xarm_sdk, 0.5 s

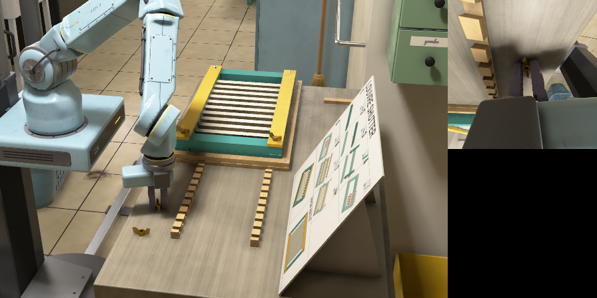R 431 -330 16, 0 0 -100, -93 -37 0, 12. Base. Camera 752 -1459 773, -14 87 -47, 99 16 0
arm.set_servo_cartesian([431.2, -329.8, 15.5, 179.7, 0.0, -68.2])
arm.set_gripper_position(144)
base.move(0.0, 0.0, 0.0)

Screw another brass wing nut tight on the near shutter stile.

arm.set_servo_cartesian([430.8, -303.1, 74.0, 179.8, -0.2, -64.1])
arm.set_gripper_position(0)
base.move(0.0, 0.1, 0.0)
